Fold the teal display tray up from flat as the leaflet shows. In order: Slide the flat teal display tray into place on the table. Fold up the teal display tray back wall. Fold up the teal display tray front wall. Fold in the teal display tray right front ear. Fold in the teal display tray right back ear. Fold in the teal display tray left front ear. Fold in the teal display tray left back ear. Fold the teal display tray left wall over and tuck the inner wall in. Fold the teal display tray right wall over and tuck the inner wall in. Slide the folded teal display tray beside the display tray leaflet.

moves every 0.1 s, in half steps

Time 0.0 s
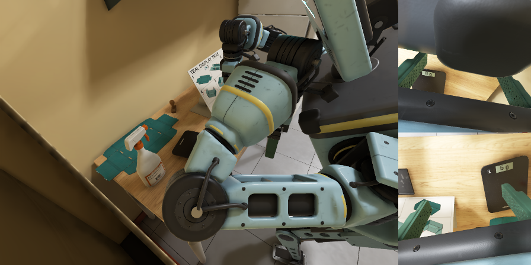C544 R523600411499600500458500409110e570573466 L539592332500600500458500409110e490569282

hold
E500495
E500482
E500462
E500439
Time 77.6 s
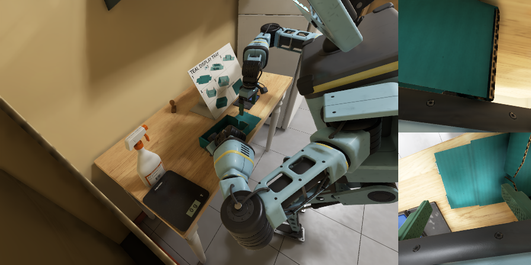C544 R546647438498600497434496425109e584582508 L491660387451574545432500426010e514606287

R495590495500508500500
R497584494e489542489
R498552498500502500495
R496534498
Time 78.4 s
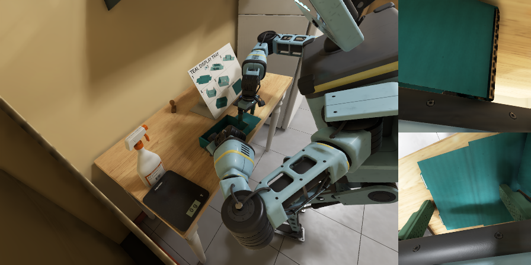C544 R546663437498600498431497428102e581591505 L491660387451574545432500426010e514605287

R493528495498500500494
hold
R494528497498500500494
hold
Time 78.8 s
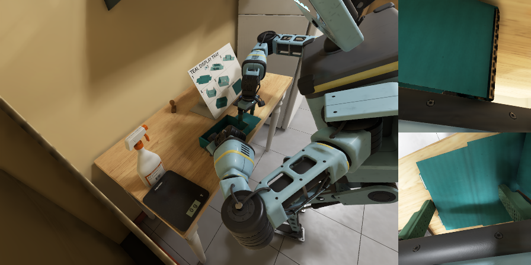C544 R545663437498600498431497428099e581591505 L491660387451574545432500427010e514606287

R496520499498500500494
R498514500500500498494
hold
R498514502500500498494
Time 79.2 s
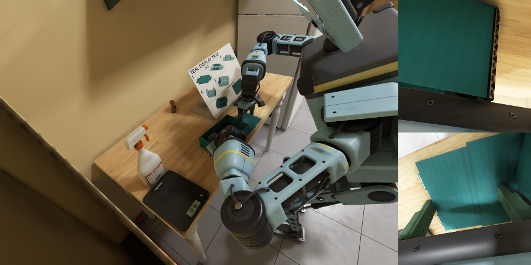C544 R545663436498600498431497428096e581591505 L491660387451574545432500427010e514606287

R498520502502500498500
R498524500505500493500
R498518500514500484500
R498512500527500473504
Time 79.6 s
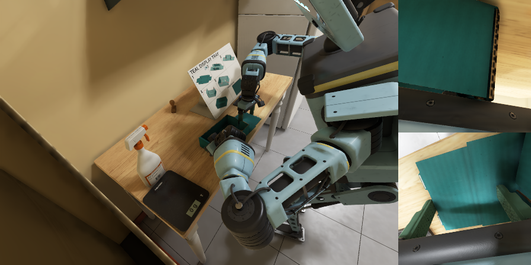C544 R545663437500600501431500428095e579590504 L491660387451574545432500427010e514606287

R496506499534500466500
R496506497534500466500
R493508495531500470504
R493510495527500473504
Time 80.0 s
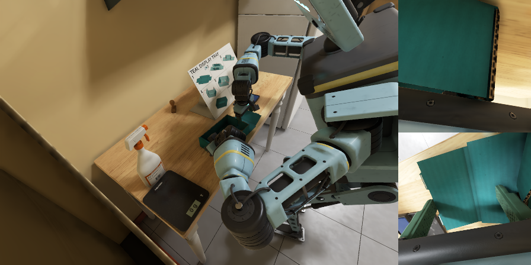C544 R545659436520595522434530431092e568587491 L491660387451574545432500427010e514606287

R493512495523500477504
R493514495520500481504
R498518498509500491504
R500518502495500505514
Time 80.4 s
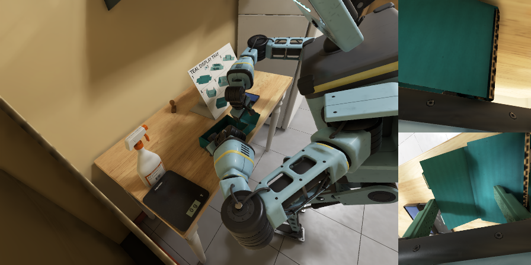C544 R544657435531589533438545436087e563587482 L491660387451574545432500427010e514606287

R503504506484500514505
R503488506478500519500e533482552
R500486502486500514500
hold
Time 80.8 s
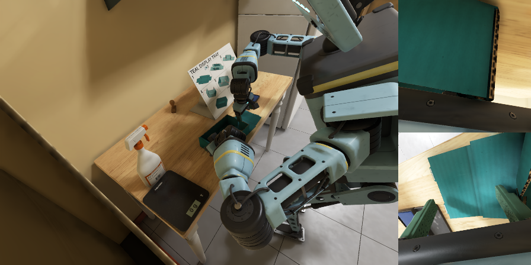C544 R545655436520595522434530431092e568584491 L491660387451574545432500427010e514606287

R498500500
hold
hold
hold
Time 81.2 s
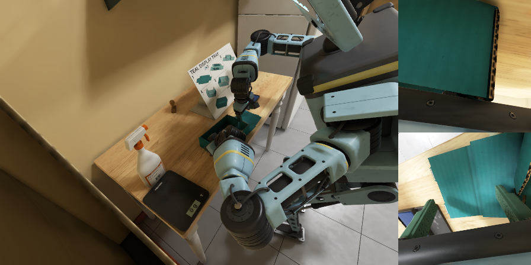C544 R545655436520596522434530431092e568584491 L491660387451574545432500427010e514605287

R509500511487500512500
R517500522477500523500
R514514518473500525500
R505528505473500525500
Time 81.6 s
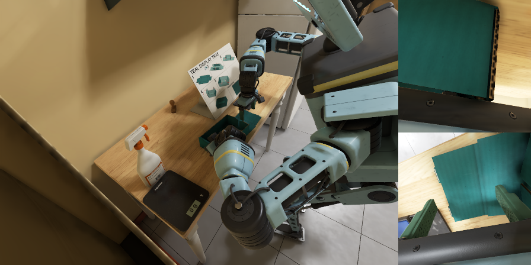C544 R547656439507599508431511428092e578585502 L491660387451574545432500427010e514605287

R496532499471500526500
R491526495473500523500
R487516490484500514500
R484504486
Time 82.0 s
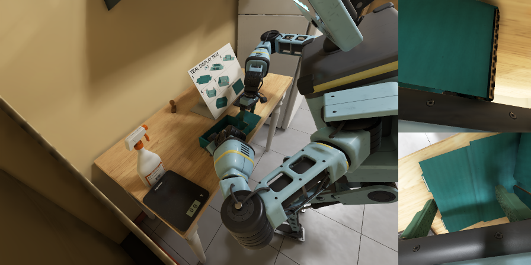C544 R546661437491599490432487428092e587592510 L491660387451574545432500427010e514605287

R484490486
R487478490 L496520502
R484470488
R482470484
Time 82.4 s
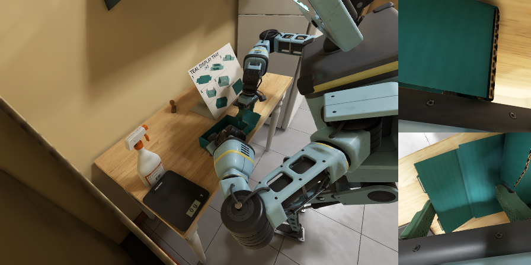C544 R544657435491599491431487428093e584590508 L491660387451574545432500427010e514605287

R475472477502500500500e473478479
R468476470503500496500e459476465
R456484457507500493500
R450494450507500493497
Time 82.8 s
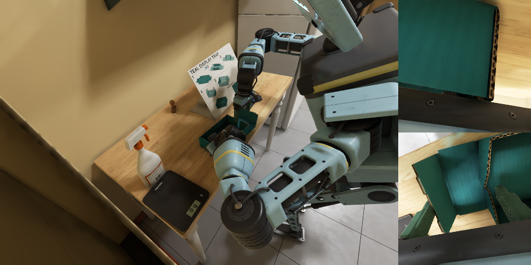C544 R537651427495600495431493428092e576585500 L491660387451574545432500427010e514606287

R454508455505500495500
R468512472502500498478
R487486495504500498500
R504460520505500495469
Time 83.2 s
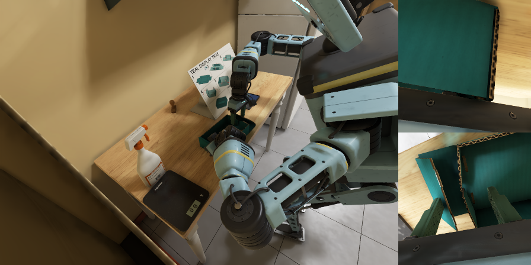C544 R532649423498600499431498428063e569585492 L491660387451574545432500427010e514606287

R527464543502500498500
R552484562496500502464
R568498574495500505500
R570504578495500505481e591498582
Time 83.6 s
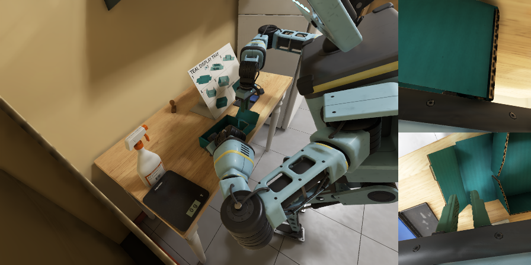C544 R544646437496600497431495428013e580582504 L491660387451574545432500427010e514606287

R568518574496500502500e591504571
R560536565498500502500e583518556
R533566536496500502500e552540532
R505582507493500505500e522548511
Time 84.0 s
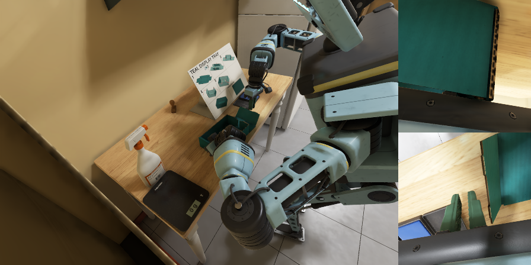C544 R554656447493600493431491428012e597587516 L491660387451574545432500427010e514605287

R496558497495500505500
hold
hold
hold
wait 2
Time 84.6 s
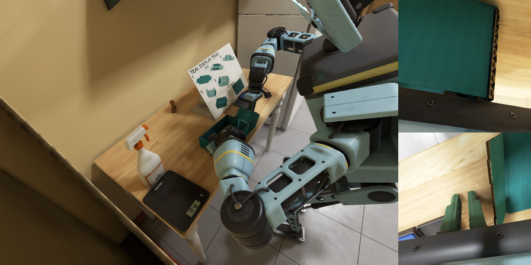C544 R554661447492599492431488428012e598591517 L491660387451574545432500427010e514606287

R468502470491500509500
R441500443482500516503
R450480452484500514500
R471458473493500507505
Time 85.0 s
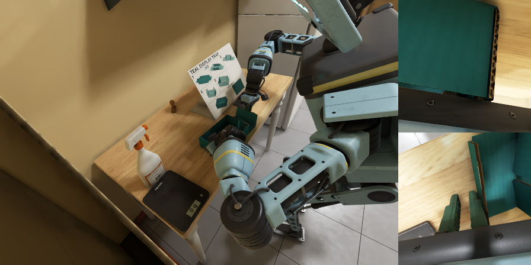C544 R545659439483597483433476430015e594593514 L491660387451574545432500427010e514606287

R479450480500500500500
R477450477503500496511e463464476
R472458471503500496500
R468466470504500498514
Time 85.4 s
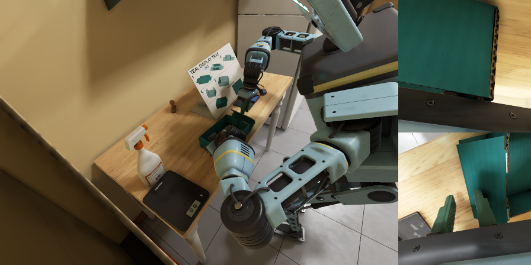C544 R541649434485598484432478430029e587586510 L491660387451574545432500426010e514605287

R464476472511502507500
R459484475518506518513
R459498479521508524500
R464508482521506526500
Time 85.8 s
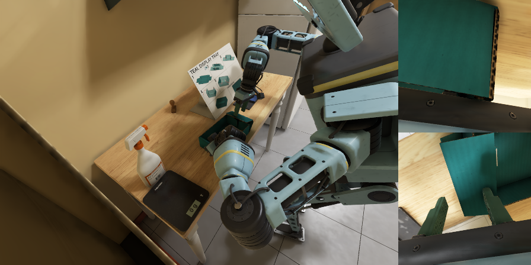C544 R534645429477597494432479430055e577582501 L491660387451574545432500426010e514606287

R466514482525506521500
R466520482528506517490
R468528488534506514500
R469548494534504514486
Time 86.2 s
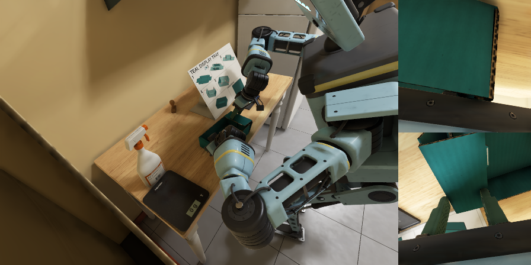C544 R529645425463592516432485429048e566579488 L491660387451574545432500426010e514605287

R470562502532502514500
R492504503498500498500 L492506501500500498500
R490504501483498494500
R490506503490498503504
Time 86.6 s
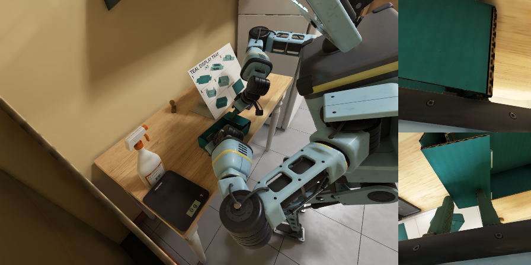C544 R527645425462588530430494429037e563578482 L489660387453576544432500427010e514605287

L502504500502498504496
hold
R500508498496500498521
L500506504
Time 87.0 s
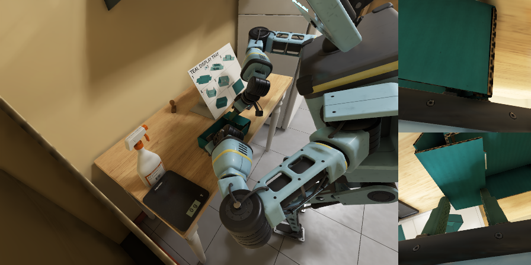C544 R527645425460587529431492428055e563578483 L489660387452576544432499426009e514605287

hold
hold
R500502500496500500500
R500506504485500508500 L501512508506500503500
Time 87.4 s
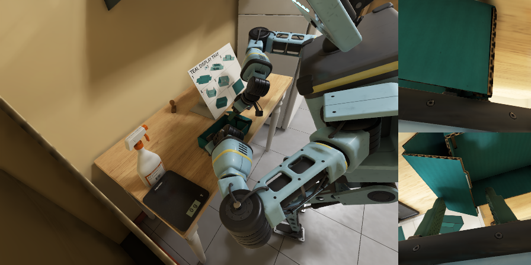C544 R527646425461588528431492428063e564578483 L490660387452576544432499427009e514605287

R501510508473498513494 L500520514509502507500
R497512504470498516500 L500522516509502507500
R492512497471498514484 L502522514509502505500
R482512486483498508500
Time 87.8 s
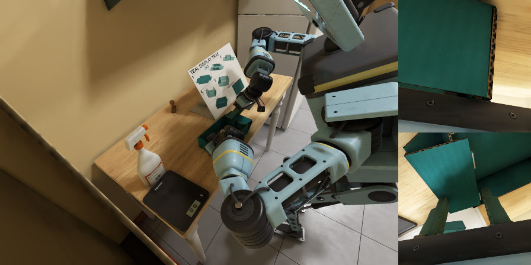C544 R528645426452587511433472431045e570582494 L489660387451575545432499427009e514605287

R473516475
R473520477496498500500
hold
hold
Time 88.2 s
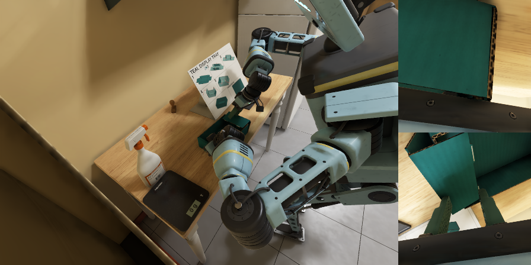C544 R525644423452587511434472431043e568582491 L489660387451574545432499427009e514605287

hold
hold
R494522503505500491492
R499516506516500480487
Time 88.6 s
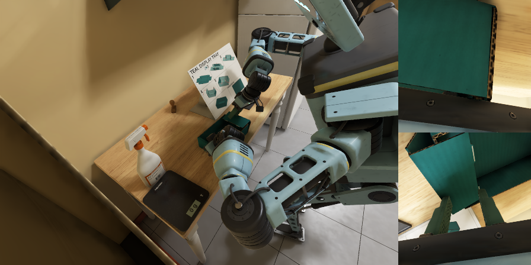C544 R525644423453587512433473430042e568581490 L489660387451574545432499427009e514606287

R501514506519498474500
R503512506519498474515
R505510507515500476500
R509508511512500480536
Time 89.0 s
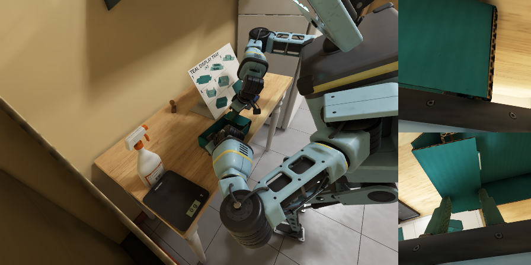C544 R527646424472592527431500428045e563579483 L490660388451574546431499428009e514606287

R514506516501500492500
R516504516492500501500
R510504513
R503504506498500500500
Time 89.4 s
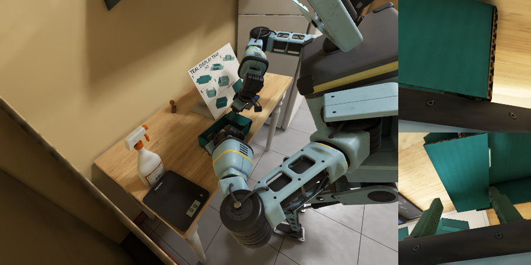C544 R529646427474593525431500428072e565579486 L490660388451574546431499428009e514606287

hold
hold
R498508504489500509500
R498512504478500521500
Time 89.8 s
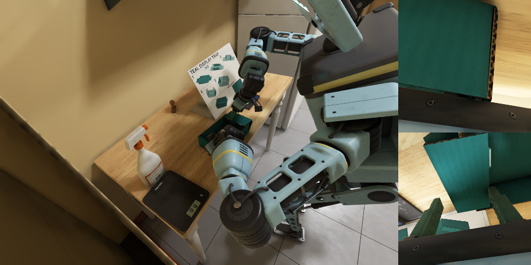C544 R530646427471593522431495428072e567580488 L490660388451574546431499428009e514606287

R499510504475500525500
R498506504477500523500e533514542
R498504502486500514500
R498502500495500505500
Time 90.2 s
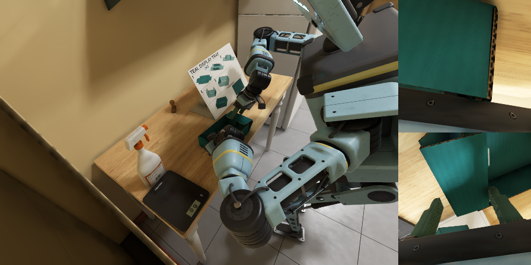C544 R530647428456590507434473430071e573583497 L490660388451574546431499428009e514606287

hold
R498502500500500498473
hold
R498502500500500500500
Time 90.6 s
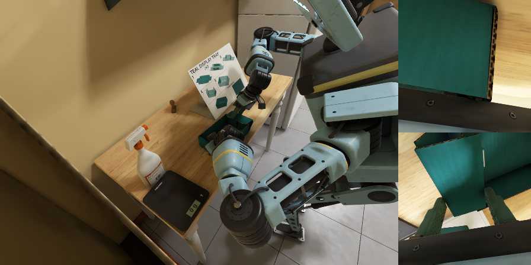C544 R530648427457590506433473430054e573583498 L490660388451574546431499428009e514606287

hold
R496502499
R487500490495500507500
R475500481491502511500
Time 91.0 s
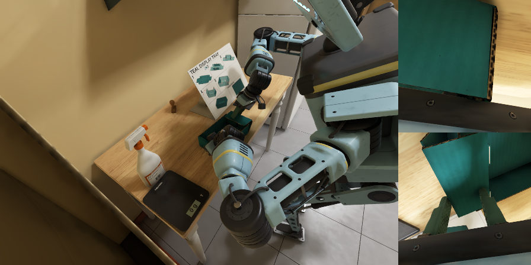C544 R530647427456589506434472431045e573583497 L490660388451574546430499428009e514606287

R471502475497502508500
R471502475502502504497
R480502484
R491502495500500500500
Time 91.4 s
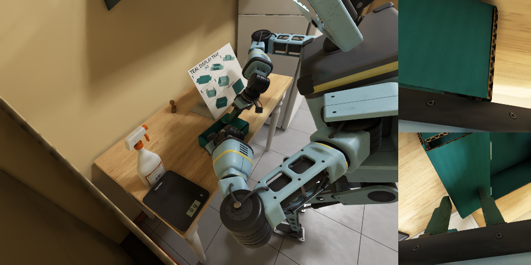C544 R524647422451587506434468432043e570584493 L490660388451574546431499428009e514606287

hold
hold
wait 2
R496512502513500494500
R497524504527502491497
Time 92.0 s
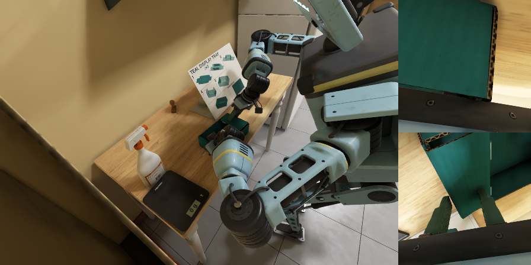C544 R524648422453588509434472431042e568584491 L490660388451574546431499428009e514606287

R495530509533504492500
R497530510534504496491
R497530512530502500500
R497530512527500503490
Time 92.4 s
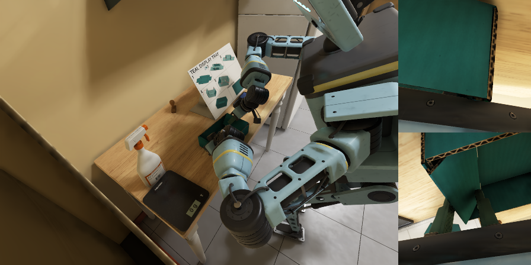C544 R524653424456584532431491428033e561584479 L490660388451574546431499428009e514606287

R503530512524500501485
R507532507518500500476
R509530507513500494500
R505526505507500491500
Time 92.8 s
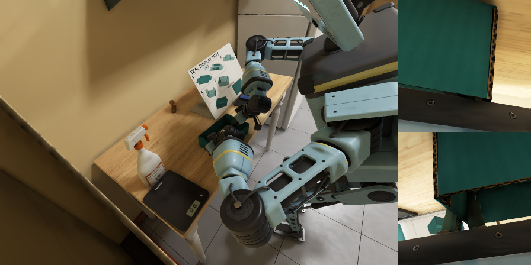C544 R526656426455578544431502428009e559585473 L490660388451574546431499428009e514606287

R502524502503500492500
hold
hold
hold
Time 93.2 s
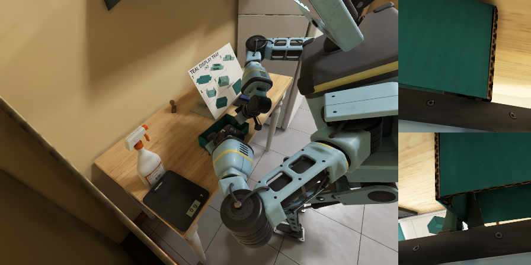C544 R526656426455578545431502427009e558585473 L490660388451574546431499428009e514606287

hold
R500530504508500497500
R497536504514500502500
R495540507517500506500
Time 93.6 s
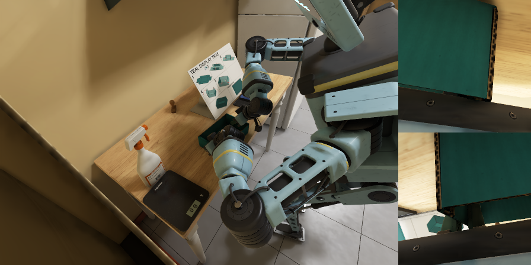C544 R526657426452574547432502427010e558585471 L490660388451574546431499428009e514606287

R493538507515500506500
R493536507515500506500
R493538507515500506514
R493536507513500504506
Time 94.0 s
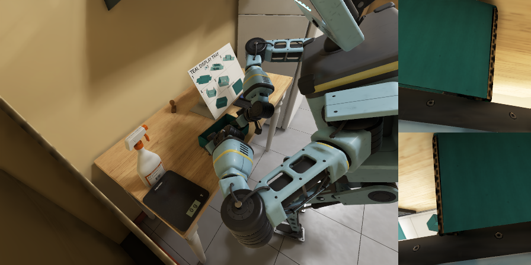C544 R525658426449571549432502427010e557586469 L490660388451574546431499428009e514606287

R493534507511502505506
R493530507511502505500
R493528507510502503505
R495524505506504497500
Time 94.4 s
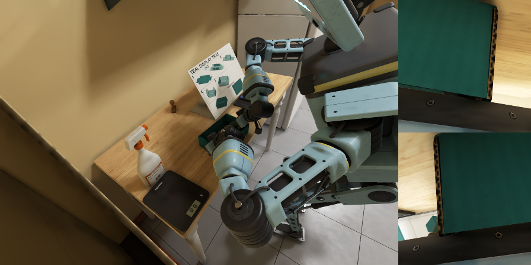C544 R525659426450572548432502426026e557586470 L490660388451574546431499428009e514606287

R496520502499504494500
R494516503502504498500
hold
hold
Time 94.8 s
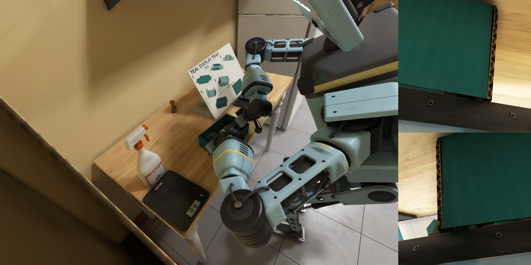C544 R526660426454576546432503427026e558587471 L490660388451574546431499428009e514606287

R493510505505502505486 L498516504506498503504
R493508505503502506481 L498508504
R495506505501504506500 L499506504
R497506508 L503504508
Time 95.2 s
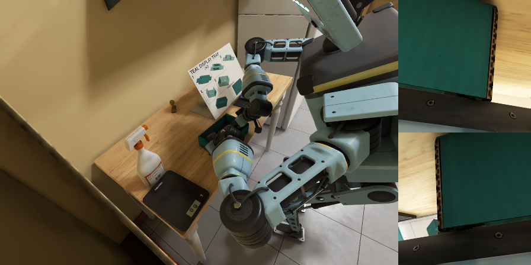C544 R526659426453575545432501427009e558586472 L490660388451574546431500428009e514606287

R514506531502500504500 L520504530
R531506557502498504500 L539504556504496503500
R541506572502498502497 L551506568e478534569
R541506570502498502500 L551506568504496502500e481532575
